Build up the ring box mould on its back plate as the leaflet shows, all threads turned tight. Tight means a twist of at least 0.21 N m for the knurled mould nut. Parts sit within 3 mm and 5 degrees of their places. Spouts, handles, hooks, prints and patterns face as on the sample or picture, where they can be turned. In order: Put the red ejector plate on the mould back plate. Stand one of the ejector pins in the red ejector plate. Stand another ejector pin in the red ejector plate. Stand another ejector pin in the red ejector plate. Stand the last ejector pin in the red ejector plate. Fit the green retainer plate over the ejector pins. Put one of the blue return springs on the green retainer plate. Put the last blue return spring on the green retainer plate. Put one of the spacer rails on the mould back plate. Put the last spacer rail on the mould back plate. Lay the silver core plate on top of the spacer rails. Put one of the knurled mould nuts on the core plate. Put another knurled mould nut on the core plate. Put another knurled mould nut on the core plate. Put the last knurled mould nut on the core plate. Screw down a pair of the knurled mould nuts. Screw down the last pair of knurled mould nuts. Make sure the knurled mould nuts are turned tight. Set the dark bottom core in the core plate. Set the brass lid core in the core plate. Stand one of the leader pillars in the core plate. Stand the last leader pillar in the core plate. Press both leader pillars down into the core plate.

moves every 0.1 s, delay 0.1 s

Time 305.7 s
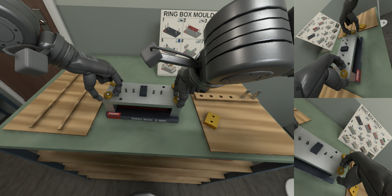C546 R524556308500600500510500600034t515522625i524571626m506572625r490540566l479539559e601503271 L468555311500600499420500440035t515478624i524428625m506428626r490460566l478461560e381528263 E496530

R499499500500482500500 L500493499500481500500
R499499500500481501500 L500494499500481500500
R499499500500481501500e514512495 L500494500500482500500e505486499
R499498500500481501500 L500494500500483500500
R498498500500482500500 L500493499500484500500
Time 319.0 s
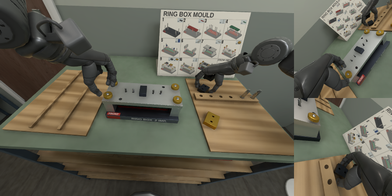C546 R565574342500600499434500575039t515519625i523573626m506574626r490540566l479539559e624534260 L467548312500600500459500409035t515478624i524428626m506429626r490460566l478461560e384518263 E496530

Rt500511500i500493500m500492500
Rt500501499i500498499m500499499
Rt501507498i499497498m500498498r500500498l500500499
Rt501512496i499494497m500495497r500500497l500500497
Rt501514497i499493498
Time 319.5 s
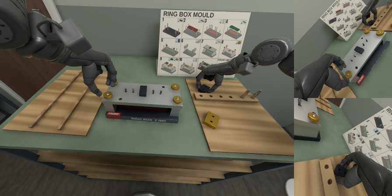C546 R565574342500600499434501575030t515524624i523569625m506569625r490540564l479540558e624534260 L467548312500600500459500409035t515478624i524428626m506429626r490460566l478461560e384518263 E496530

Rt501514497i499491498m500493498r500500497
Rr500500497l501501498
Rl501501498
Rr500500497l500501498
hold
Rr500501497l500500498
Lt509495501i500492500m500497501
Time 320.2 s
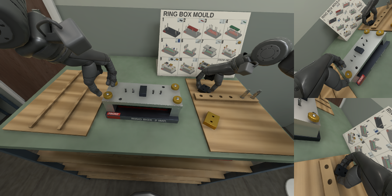C546 R565574342500600499434500575029t515524624i523568625m507569625r490540559l479541554e624534260 L467548312500600500459500409035t515478624i524428626m506429626r490460566l478461560e384518263 E496530

Rl500501498 Lt536478495i501474499m500484504r500501512l501501503
Lt551458480i502449488m500450498r498484541l498496524
Rr499501499l500501498 Lt542442463i502443476m499433485r493436551l489466543
Lt508438455i501456473m498440475r493402523l484427530
Lt489455466i500478482m498471482r495412490l485425505
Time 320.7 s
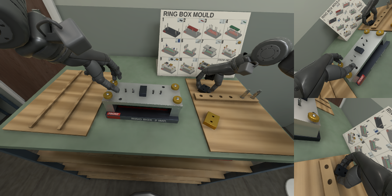C546 R565574342500600499434500575029t515524624i523568625m507568625r490541557l478542551e624534260 L467548312500600500459500409044t570430600i526372611m506370621r486425619l477445596e384518263 E496530

Rt502514497r500502499 Lt491479483i500494494m499490491r499461485l488452486
Lt495495497i498503504m499500499r500490492l497484489
Lt498512508i492533524m499526514r501516510l498498498
Lt490526513i491565529m499578511r503560514l503530513
Lt479540510i494577520m502598475r506592485l512568502
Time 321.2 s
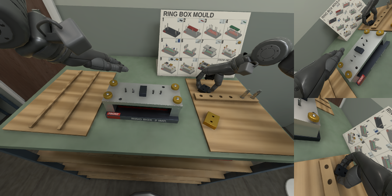C546 R565574342500600499434500575029t515524624i523568625m507568625r490543556l478542551e624534260 L467548312500600500459500409017t557404582i521376615m504367617r483371610l461383591e384518263 E496530

Lt468546497i498558504m503573455r506577453l516574473
Lt475533494r504538450l509547458
Lt485519495i499510498l506514468
Lt495505497i500505499m500501494r500500492l503501490
R499497499 L498499499t497503498i500505499m500500496l501500496
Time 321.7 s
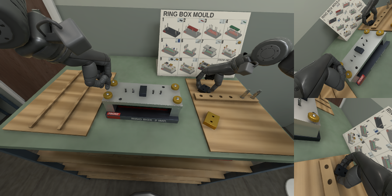C546 R565574342500600499434500575029t515524624i523568625m507568625r490543556l478542551e624534260 L467548312500600500459500409000t524453582i516446626m506457578r490460568l477462563e384518263 E496530

R499489499 L489497500500502500500t497502498i501506498
R499477499 L477496501500506500500t498502499i500503499
R498462499 L461493502500510500500
R495451498 L449492503500513500500
R486451496500503500500e491479507 L442491504500515500500e476519469
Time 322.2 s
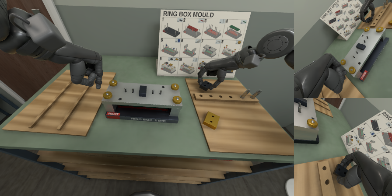C546 R565564342500600500434500575029t515524624i523568625m507568625r490543556l478542551e622531261 L456547312500600500450499413000t521456580i517452625m506456575r490459567l477462560e376524255 E496530

R475460492500506500500e489479508 L441492504500516500500i500501500
R464473489500510499500e488479508 L442491505500516500500
R455484486500514499500e485479511 L444492504500516500500
R449490485500516500500e481476513 L452492504501513500500
R447492484500516501500t501515496i500493498m499494498 L463493502501510500500
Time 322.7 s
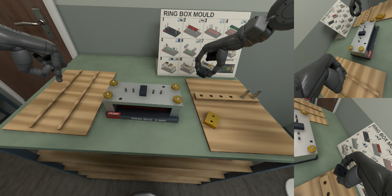C546 R549549338501600499446501584029t515524624i523568625m507568625r490543556l478542551e616520266 L428543315500600499429500429000t521456580i517453624m506457575r490459567l477462560e368531244 E496530

R447493483500515501500 L479496500500506501500
R447493483500515500500 L492498500
R447493484500515500500e461469518
R447493484500516501500e456468517
R447492484500516501500e452469515
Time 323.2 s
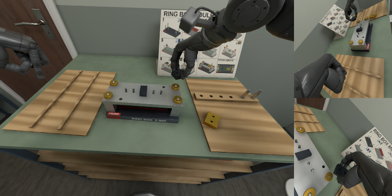C546 R520547329500600499473501596029t515524624i524568625m506568625r490543556l478542551e600506274 L420542316500600500424500435000t521456580i517453624m506457575r490459567l477462560e368532244 E496530

R448492484500515501500e448472514
R448493484500515500500e444474511
R449493484500516500500e441477508
R453495485500516500500e442481505
R459497487500515501500e448486503
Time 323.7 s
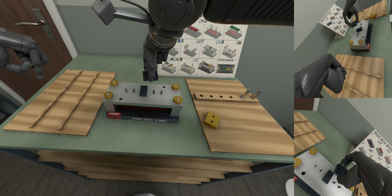C546 R496544323500600499497501600029t515524624i524568625m506568625r490543556l478542551e572493279 L420542316500600500424500435000t521456580i517453624m506457575r490459567l477462560e368532244 E496530

R470505490500511501500e461493503
R479513492e473500505
R489516496e486504505
R496511498
R501506499
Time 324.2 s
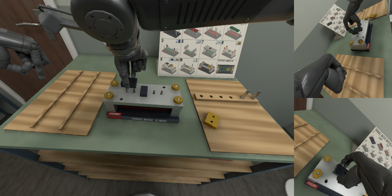C546 R484549319499600499509501600029t515524624i524568625m506568625r490543556l478542551e560492281 L421542316500600500424500435000t521456580i517453624m506457575r490459567l477462560e369532244 E496530

hold
hold
hold
hold
hold
hold
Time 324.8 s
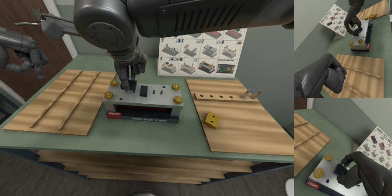C546 R484550319499600499509501600029t515524624i524568625m506568625r490543556l478542551e560492281 L420542316500600500424500434000t521456580i517453624m506457575r490459567l477462560e368532244 E496530

R502498499 L502498499
L503498499
R502498499
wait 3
R502500499500499500500
R502502499500498500500
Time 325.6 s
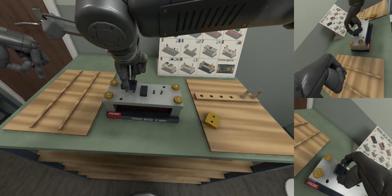C546 R484550319499600499509501600029t515524624i524568625m506568625r490543556l478542551e561492281 L421542316500600500424500435000t521456580i517453624m506457575r490459567l477462560e369532244 E496530

hold
hold
R501500499
R501502499
R501503499
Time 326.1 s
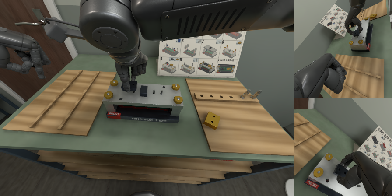C546 R484552319499600499507501600029t515524624i524568625m506568625r490543556l478542551e561493282 L421542316500600500424500434000t521456580i517453624m506457575r490459567l477462560e369532244 E496530

R501503499
R501504498
R501497499
hold
hold
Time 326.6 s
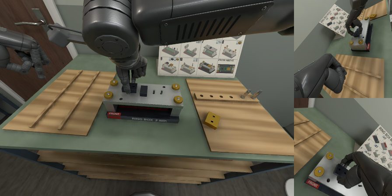C546 R484552319499600499507501600029t515524624i524568625m506569625r490543556l478542551e561493282 L421542316500600500424500434000t521456580i517453624m506457575r490459567l477462560e369532244 E496530

hold
hold
hold
R501496499
R501494499
R501494499
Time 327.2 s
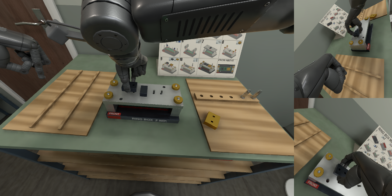C546 R484551319499600499507501600029t515524624i524568625m506569625r490543556l478542551e561493282 L421542316500600500424500434000t521456580i517453624m506457575r490459567l477462560e369532244 E496530

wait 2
R501498499
R501498498500500499500
R501497497500500498500
hold
R501498499
